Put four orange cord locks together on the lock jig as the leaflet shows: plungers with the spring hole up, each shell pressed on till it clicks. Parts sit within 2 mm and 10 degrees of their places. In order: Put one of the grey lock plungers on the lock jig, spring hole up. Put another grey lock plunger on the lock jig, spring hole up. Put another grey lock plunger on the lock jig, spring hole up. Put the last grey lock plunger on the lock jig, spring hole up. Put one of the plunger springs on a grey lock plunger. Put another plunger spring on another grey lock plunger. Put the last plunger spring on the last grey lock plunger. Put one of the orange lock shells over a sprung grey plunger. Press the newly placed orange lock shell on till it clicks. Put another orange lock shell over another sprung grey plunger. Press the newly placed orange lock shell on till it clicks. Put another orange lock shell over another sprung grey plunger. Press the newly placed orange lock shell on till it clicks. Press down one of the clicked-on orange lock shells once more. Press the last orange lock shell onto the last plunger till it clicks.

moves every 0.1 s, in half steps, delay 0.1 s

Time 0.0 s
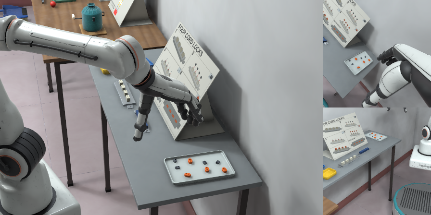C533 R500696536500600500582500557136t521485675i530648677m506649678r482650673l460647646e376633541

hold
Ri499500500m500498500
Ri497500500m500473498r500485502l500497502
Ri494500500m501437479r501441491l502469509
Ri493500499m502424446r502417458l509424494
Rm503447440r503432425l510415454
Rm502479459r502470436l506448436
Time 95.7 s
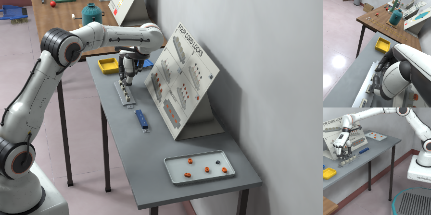C533 R464754696481598492471502596005t524548655i525586657m508562629r486557594l470555584e424666595

R501428453501506497500m500501504
R504434418501508497500m500501504
R507454390499512498500m500501504
R506464374499514498500m500500504
R505468370499514498500m500500504
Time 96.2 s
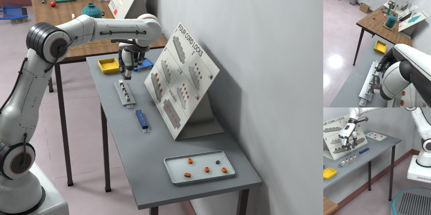C533 R465739677484599495479501598005t524548655i525586657m508562636r486557594l470555584e413653576

R506472372499516498500m500501504
R508472373497516497500m499501504
R507472371497516497500m499501504
R512474372497518497500m500501504
R531482378497518497500m500501504
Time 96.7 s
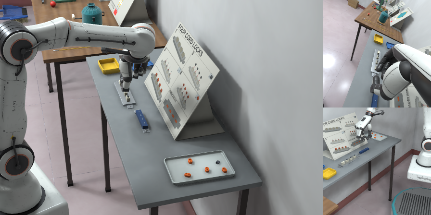C533 R467731642487599500495499600005t524548655i525586657m507563642r486557594l470555584e394646556

R553492387497518497500m500501504
R578504404495520497500m500501504
R595514420494520496500m500501504
R609520428494520496500m500501504
R610522432496520495500m499501504
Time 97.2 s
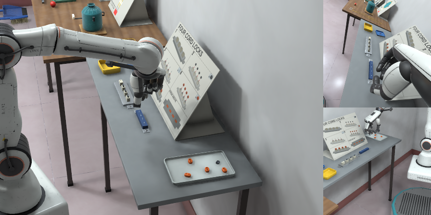C533 R486731616491600502514500599006t524548655i525586657m507564649r486557594l470555584e397646555

R611522433498520494500m499501504
R611520433497520492500m500501504
R609520434497518492500m500501504
R611522433497518492500m500501504
R609522434497518492500m500501504
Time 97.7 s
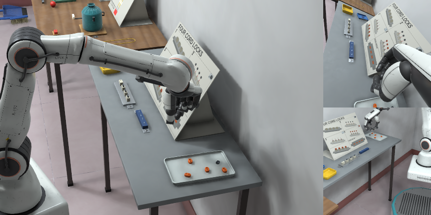C533 R516737598494600502531500595006t524548655i525585657m507566655r486557594l470555584e416650554

R609522434496518493500m500502504
R609526434496518493500m500502504
R602536440497516492500m500502504
R577554453498512494500m500502504
R549566471498510494500m500502504
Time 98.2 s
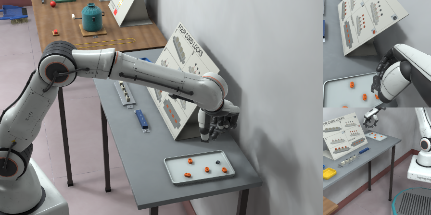C533 R544744582498600500545501589008t524548655i525585657m506569662r486557594l470555584e436660551

R523556486m500502504
R505538496498504494500m500503504
R500518500m500503504
Rm500503504
Rm500503503
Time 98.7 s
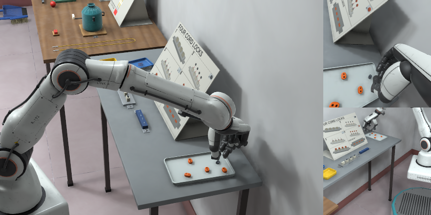C533 R549755579500600500549500587009t524548655i525586657m506572668r486557594l470555584e438662550

Rm500503503
Rm500503503
Rm500503503
R496498501m500503503
Rm500503503
Rm500503503
Rm500503503
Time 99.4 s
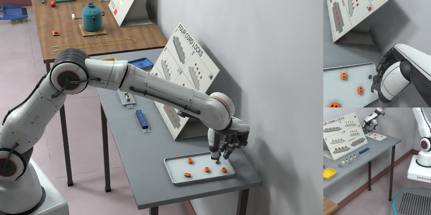C533 R549756579500600499549500587013t524548655i525586657m505579677r486557594l470555584e438662551

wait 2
R492498501m501501501
R484498501
R474502504502502499500
R470506504
R478510503
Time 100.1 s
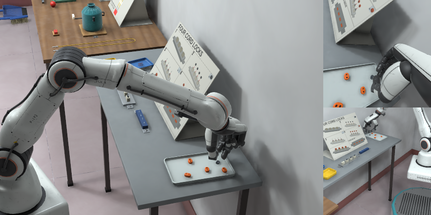C533 R545756580501600500550499587014t524548655i525586657m505581678r486557594l470555584e434659551

R490508501
R496506499
hold
hold
hold
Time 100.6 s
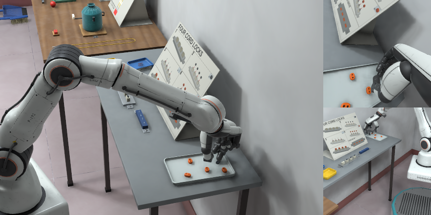C533 R543758580501600500550500587014t524548655i525586657m505581678r486557594l470555584e434659551

hold
R500500500
R500502500
hold
hold
Rm501501500
hold
Rm501502500
Rm501501500
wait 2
R497498499m500500501
R497500499499500503500
R497502497
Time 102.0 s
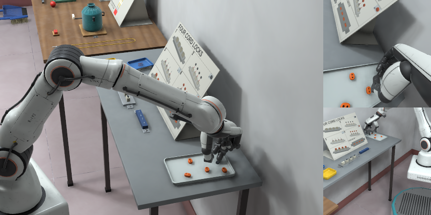C533 R543759580500600500550500587014t524548655i525586657m505581678r486557594l470555584e434659551

R498498501500500500500
R497498499m501502500
Rm502502500
Rm501501500
hold
Rm501501501
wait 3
R496500501
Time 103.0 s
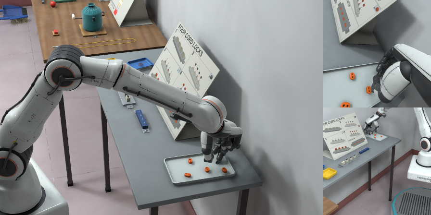C533 R544758580500600500550500587014t524548655i526585657m506581678r486557594l470555584e434659551

R496502501m500500501
R496504499
R497498499
Rm501501501
Rm501501500
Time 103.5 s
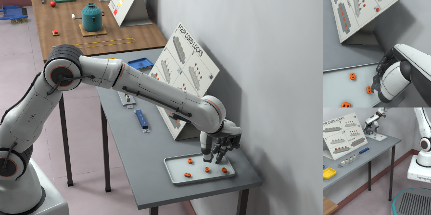C533 R543758580500600500550500587014t524548655i525585657m506581678r486557594l470555584e434659551

Rm501502499
hold
Rm501501499
hold
Rm500500501
R498500501
hold
R491500499
R486500496m501501501
R482500496m501502501
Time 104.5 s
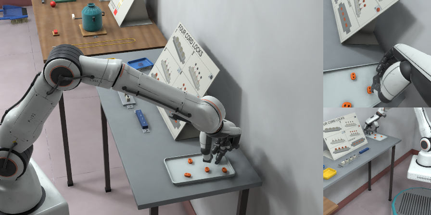C533 R542759580500600500550500587014t524548655i525585657m505580678r486557594l470555584e433659551

R478500497m502502502
R476500497
R473502496m502502502
R473502496m501502501
R473502496m501501500
